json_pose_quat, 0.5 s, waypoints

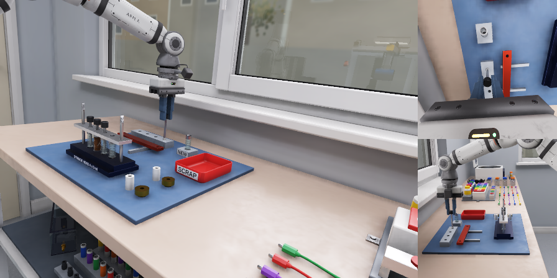R 689 -216 113, 1 0 -100, -100 1 -1, 17. Base. Camera 68 -847 284, 78 57 -26, 61 -79 10
{"arm": {"position": [0.689, -0.216, 0.113], "rotation": [0.002, -0.702, 0.712, -0.003], "gripper": 0.017}, "base": [0.000, 0.000, 0.000]}

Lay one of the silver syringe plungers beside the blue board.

{"arm": {"position": [0.689, -0.216, 0.094], "rotation": [0.003, -0.702, 0.712, -0.004], "gripper": 0.011}}
